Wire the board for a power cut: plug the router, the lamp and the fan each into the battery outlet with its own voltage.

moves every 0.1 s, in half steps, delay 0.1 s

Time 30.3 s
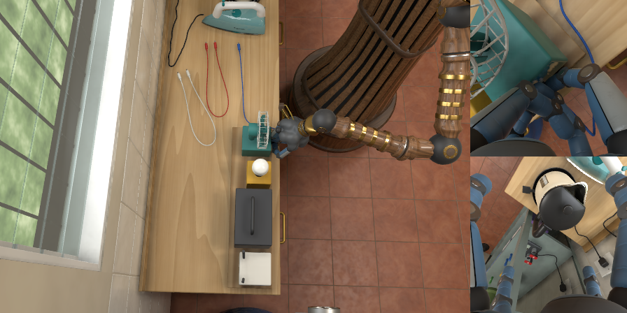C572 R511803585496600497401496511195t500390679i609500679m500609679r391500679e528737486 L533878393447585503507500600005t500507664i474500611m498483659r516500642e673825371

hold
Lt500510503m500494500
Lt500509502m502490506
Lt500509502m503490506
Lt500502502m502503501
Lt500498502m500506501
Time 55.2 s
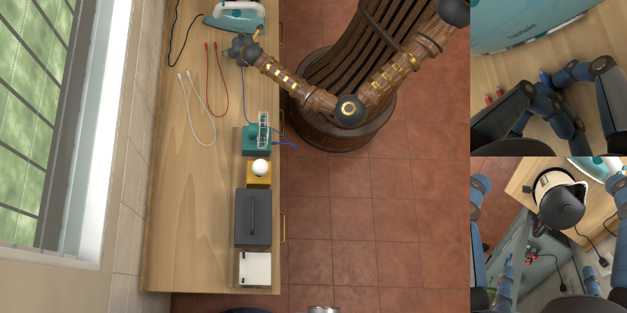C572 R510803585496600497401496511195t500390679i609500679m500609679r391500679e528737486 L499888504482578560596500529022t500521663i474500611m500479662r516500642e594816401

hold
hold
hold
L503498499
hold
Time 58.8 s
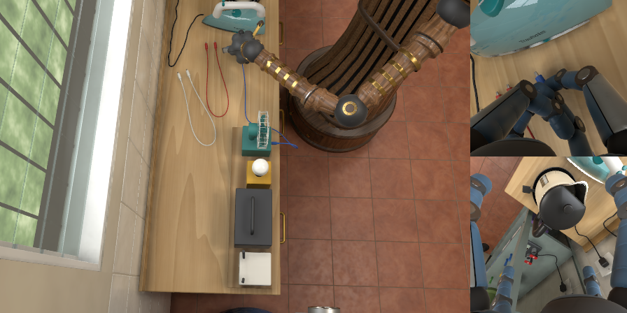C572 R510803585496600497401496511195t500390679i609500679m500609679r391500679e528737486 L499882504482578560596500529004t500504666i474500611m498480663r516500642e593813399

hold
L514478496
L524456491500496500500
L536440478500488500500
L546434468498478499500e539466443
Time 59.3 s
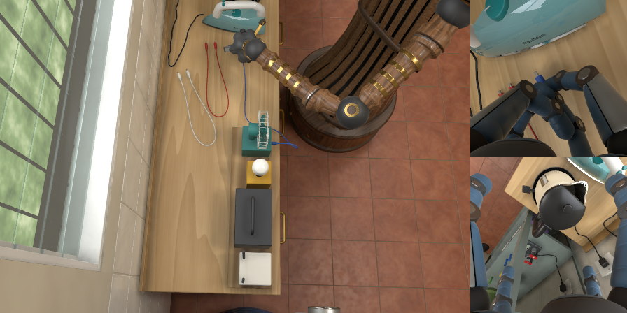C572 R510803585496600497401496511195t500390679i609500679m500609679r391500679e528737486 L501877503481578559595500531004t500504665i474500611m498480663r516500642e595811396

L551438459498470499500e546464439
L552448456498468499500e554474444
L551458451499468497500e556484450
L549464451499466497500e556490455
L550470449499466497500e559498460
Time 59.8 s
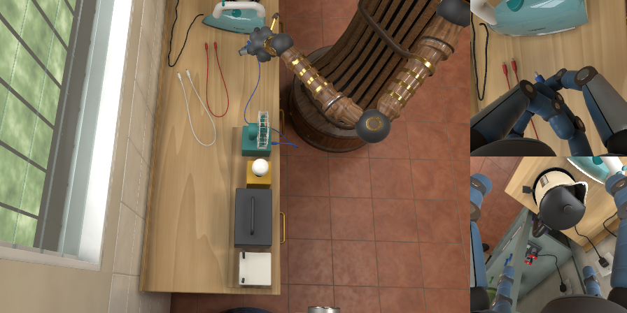C572 R510803585496600497401496511195t500390679i609500679m500609679r391500679e528737486 L513862492466579551583500555005t500504665i474500611m498480663r516500642e609804380

L550472447499468497500e560500464
L549472446499470497500e556498469
L545474449499474497500
L539478456499480497500
L532482464499486497500
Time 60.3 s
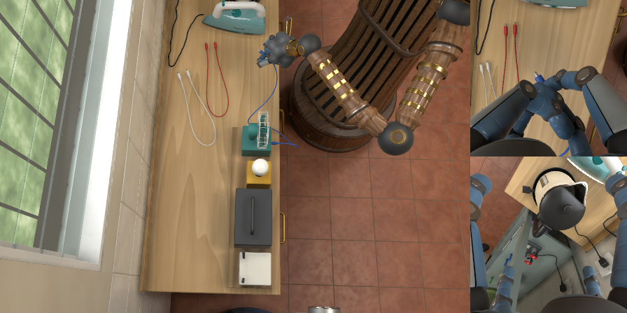C572 R510803585496600497401496511195t500390679i609500679m500609679r391500679e528737486 L526854477454580538563500577004t500504665i474500611m498480664r516500642e625804371

L519490481498492499500
hold
hold
hold
hold
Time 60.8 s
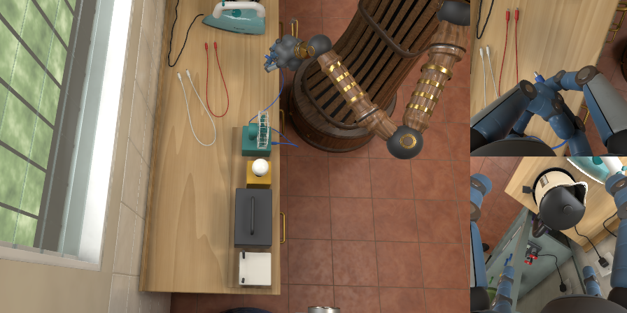C572 R510803585496600497401496511195t500390679i609500679m500609679r391500679e528737486 L530852472451580534558500582004t500504665i474500611m498480664r516500642e631804368

hold
L516490484e516482488
L529478467e538476479
L539468456e555476473
L546464447e565472472
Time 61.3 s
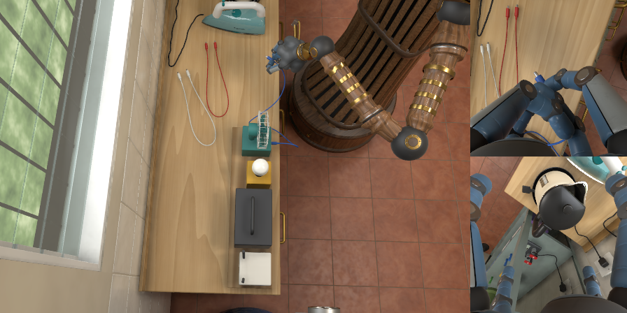C572 R510803585496600497401496511195t500390679i609500679m500609679r391500679e528737486 L533850468451580534558500582005t500504665i474500611m498480663r516500642e635801366

L551462438e579466470
L552462435e586464473
L551464430499500497500e589464476
L548466429499498497500e590470482
L546470427501494498500e592474489
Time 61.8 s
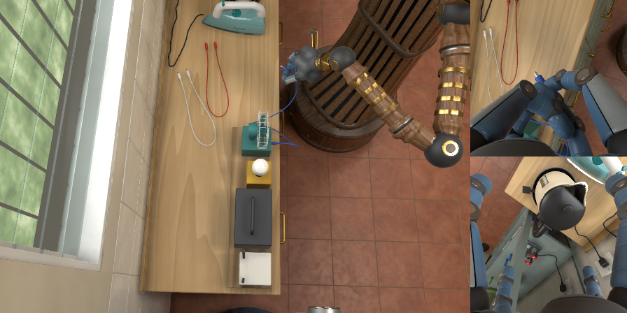C572 R511803585496600497401496511195t500390679i609500679m500609679r391500679e528737486 L546840451451581534557500582004t500504665i474500611m498480664r516500642e658792358

L545472424501490498500e592476494
L543474423498488499500e589478499
L539480422498488499500e587480502
L538484420501486498500e584484508
L535486417501484498500e580488511
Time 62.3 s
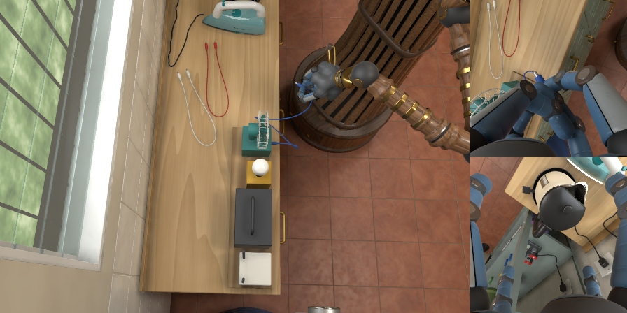C572 R511803585496600497401496511195t500390679i609500679m500609679r391500679e528737486 L558833430449581529550501587004t500503665i474500611m498480664r516500642e684786357

L533488416499484497500e572488512
L528492417499484497500e563490514
L527496416498484499500e558494516
L525498415498484499500e551496516
L523500413499484497500e544498514
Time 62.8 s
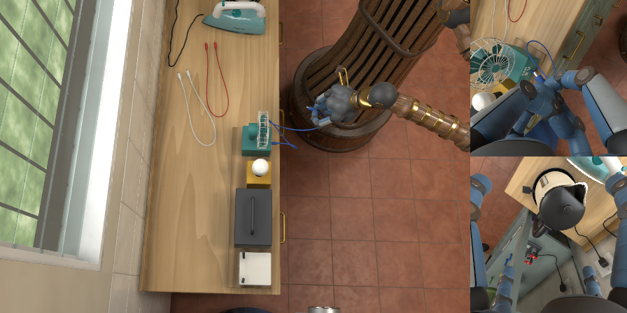C572 R511803585496600497401496511195t500390679i609500679m500609679r391500679e528737486 L567831406446581521536500593005t500504665i474500611m498480664r516500642e705784362

L521502414499484497500e534500513
L518502422498486499500e530498512
L518500430498490499500e524496510
L516500442498492499500e517498507
L511500457
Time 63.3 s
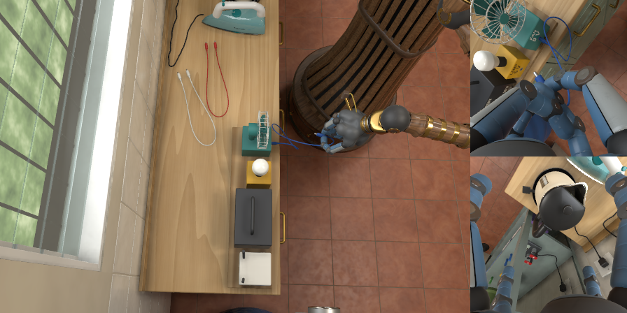C572 R511803585496600497401496511195t500390679i609500679m500609679r391500679e528737486 L573831382444582514524500597004t500504665i474500611m498479664r516500642e716783366

L505498477
L502498494498498499500
hold
L501498504
hold
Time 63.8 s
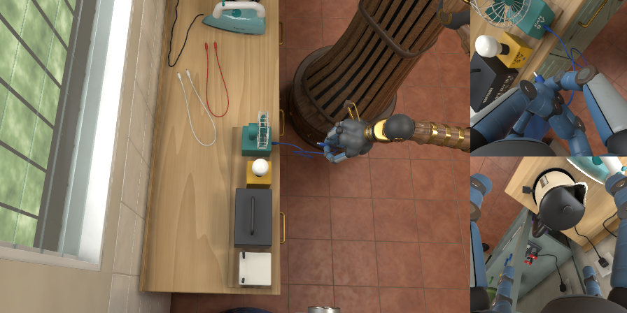C572 R511803585496600497401496511195t500390679i609500679m500609679r391500679e528737486 L574832376444582512521500598004t500503665i474500611m498480664r516500642e717783367

hold
L501498504
L500498506
hold
hold
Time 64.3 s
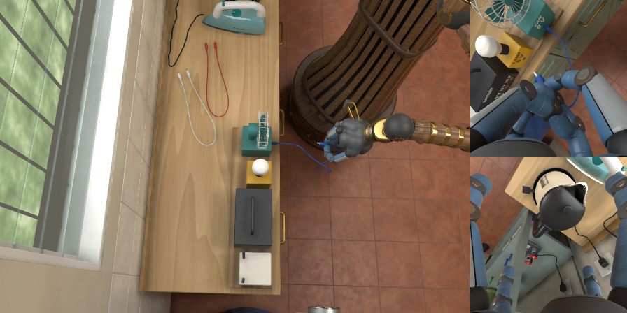C572 R511803585496600497401496511195t500390679i609500679m500609679r391500679e528737486 L574832376444582512521501598005t500504665i474500611m498480664r516500642e717783367

hold
hold
hold
hold
hold
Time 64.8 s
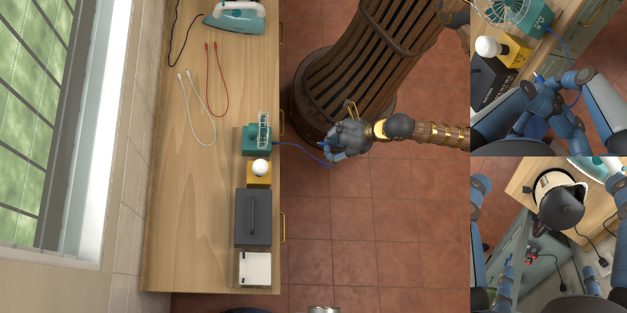C572 R511803585496600497401496511195t500390679i609500679m500609679r391500679e528737486 L574832376444582512521501598004t500504665i474500611m498479664r516500642e717783367

hold
hold
L494510486
L487522467500498500500
L482534450501496498500
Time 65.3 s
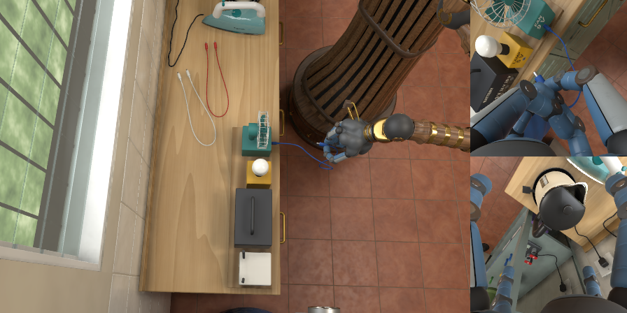C572 R511803585496600497401496511195t500390679i609500679m500609679r391500679e528737486 L574833375444582512521501598004t500503665i474500611m498480664r516500642e717784367

L479542439501494498500e475518492
L479548433500492500500e473520493
L478550430498490499500e471522493
L478550430498490499500e467522492
L477550428498490499500
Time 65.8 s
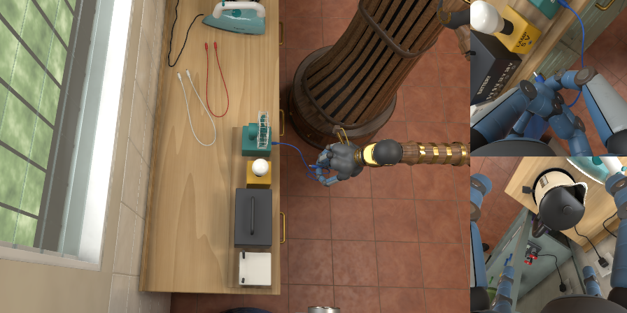C572 R511803585496600497401496511195t500390679i609500679m500609679r391500679e528737486 L568845357445583510516499599005t500504665i474500611m498480664r516500642e711790365

L477550428499490497500
L476550430499490497500
L477550428496490499500
L477550428496490499500e454516492
L472548430498490499500
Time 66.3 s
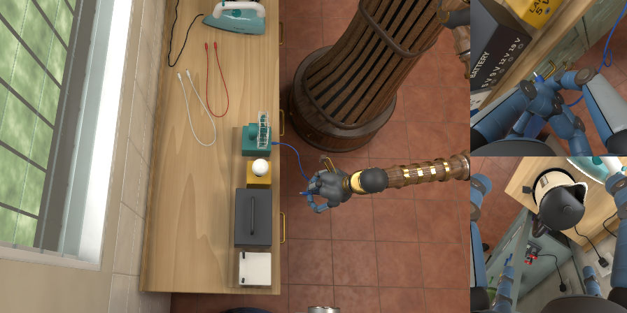C572 R511803585496600497401496511195t500390679i609500679m500609679r391500679e528737486 L562860337445584505508499600004t500503665i474500611m498479664r516500642e700797363

L469548432498492499500
L462548434498492499500
L454544439496492499500e423514492
L449534455e423506492
L449524469
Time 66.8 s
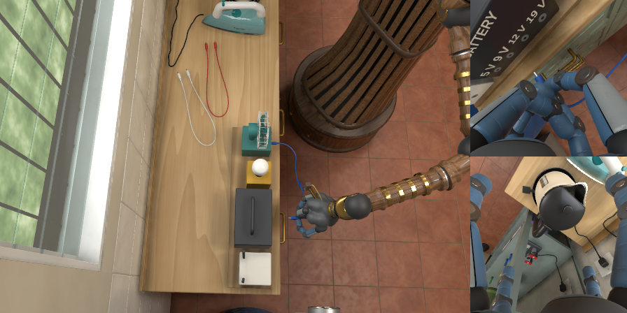C572 R511803585496600497401496511195t500390679i609500679m500609679r391500679e528737486 L552874318446584502501498600004t500503665i474500611m498479664r516500642e684802361

L455514484
L461506496
L470498501
L480496502
L489496503
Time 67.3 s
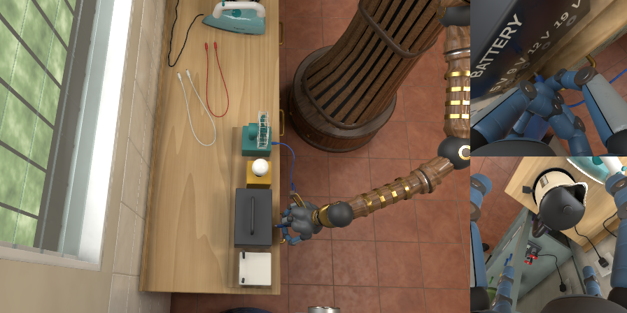C572 R511803585496600497401496511195t500390679i609500679m500609679r391500679e528737486 L541878313446584501500499600005t500504665i474500611m498480664r516500642e670803361

hold
L501496503
hold
hold
hold
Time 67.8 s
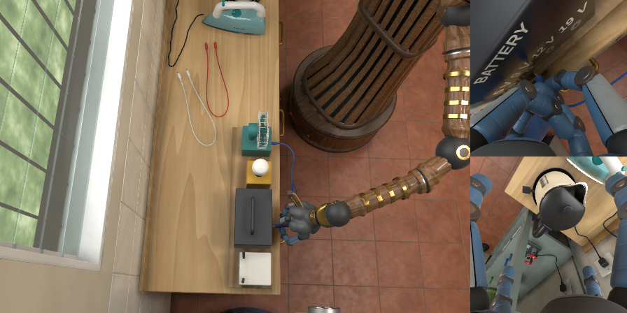C572 R511803585496600497401496511195t500390679i609500679m500609679r391500679e528737486 L539878312446584500500500600004t500503665i474500611m498479664r516500642e669803361

L496496499501500498500
L492494498499500496500
L492494499499500496500
L493496502
hold
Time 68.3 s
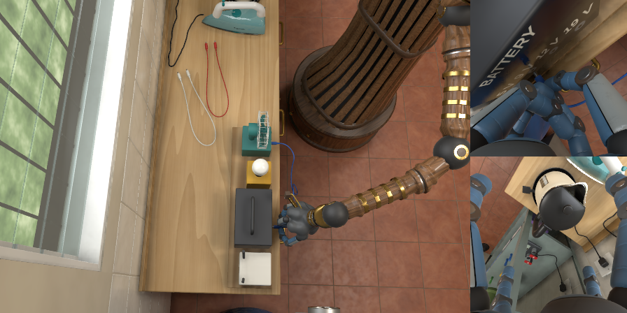C572 R511803585496600497401496511195t500390679i609500679m500609679r391500679e528737486 L538878312448585500500500600004t500503665i474500611m498479664r516500642e666802360

L499498502
hold
hold
L499498504
hold
L497498503
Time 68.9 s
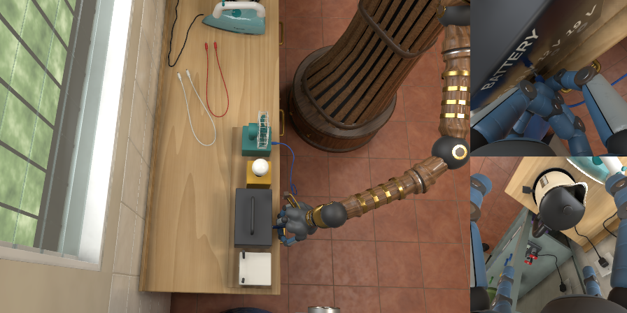C572 R511803585496600497401496511195t500390679i609500679m500609679r391500679e528737486 L537878312448586500500500600005t500504665i474500611m498480664r516500642e665802360

L495498503
L492496504
L492496504
hold
hold
